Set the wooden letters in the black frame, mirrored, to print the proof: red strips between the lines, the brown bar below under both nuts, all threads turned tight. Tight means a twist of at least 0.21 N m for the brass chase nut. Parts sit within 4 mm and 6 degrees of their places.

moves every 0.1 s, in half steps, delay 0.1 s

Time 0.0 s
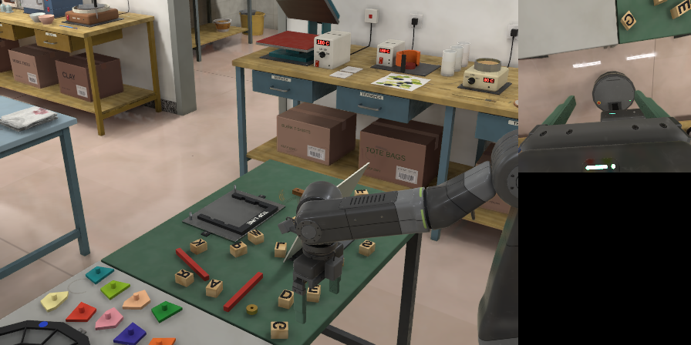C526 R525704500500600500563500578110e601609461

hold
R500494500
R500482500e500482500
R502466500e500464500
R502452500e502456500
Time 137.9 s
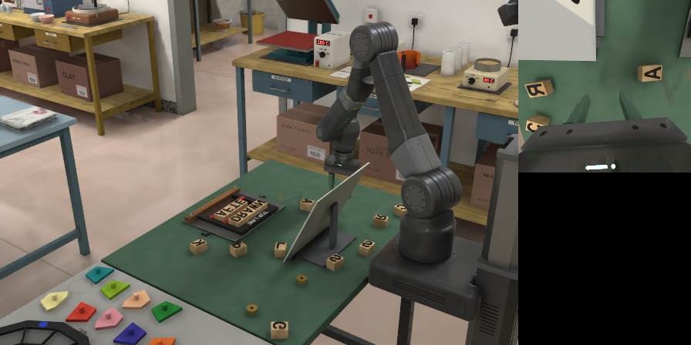C526 R564747699495600493414499550054e574608659

R605500425498496500500
R599500423498496501500
R578502433498496501500
R554506445498496500500
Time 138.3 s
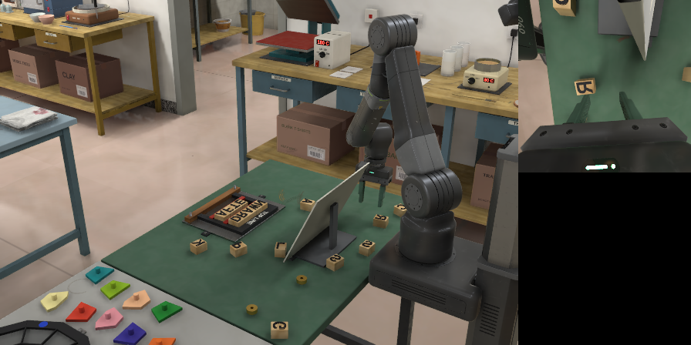C526 R586747683494599492412499548054e586602655

R529514466
R513520482
R501518494
R499510498
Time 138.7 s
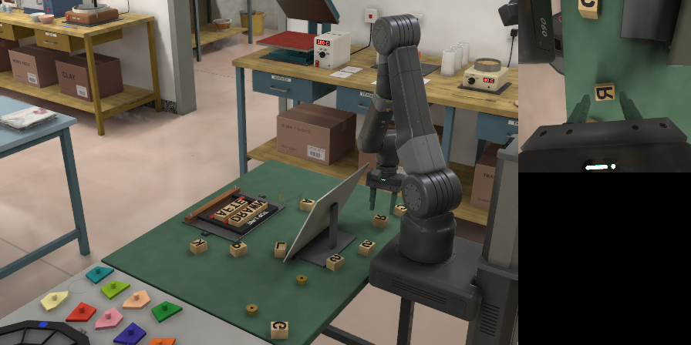C526 R592751677495599491411499546054e588603657

R500504500
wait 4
R499500498
hold
R499500498
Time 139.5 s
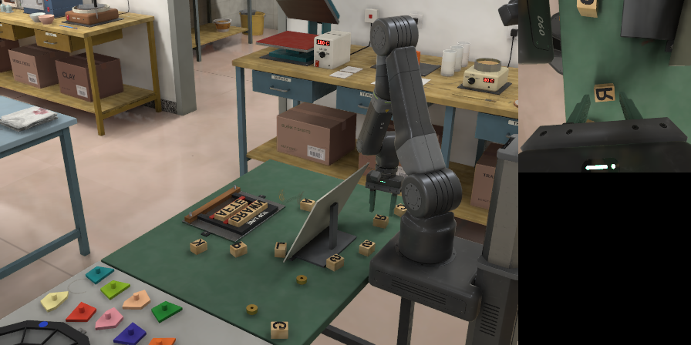C526 R592752677495599491411500546054e587604659

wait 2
R500506498
R500514498500498500500
R500522498
R500524498
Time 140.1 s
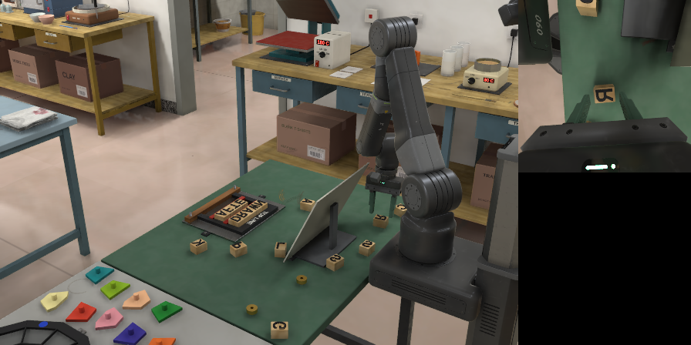C526 R592753677495599491411500546054e586605660

R500520498
R499512498
R499504498500500500500
R500500498
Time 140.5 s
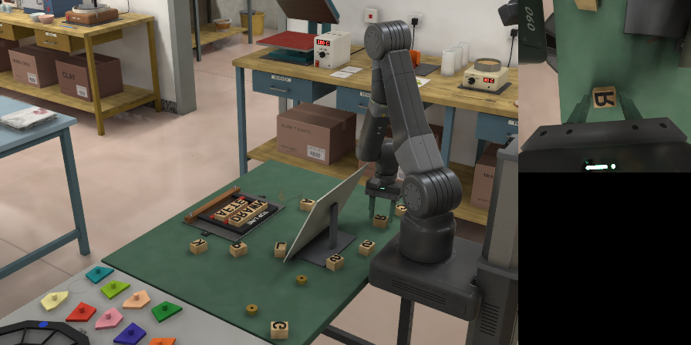C526 R591758677495599491411500546054e584608665

hold
hold
R500498498500500500476
hold
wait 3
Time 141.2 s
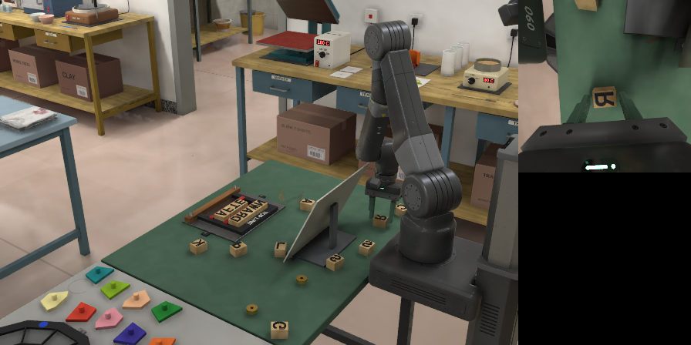C526 R592758677495599490411500546054e584608665

hold
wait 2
R499488498
R498472500
R496448501
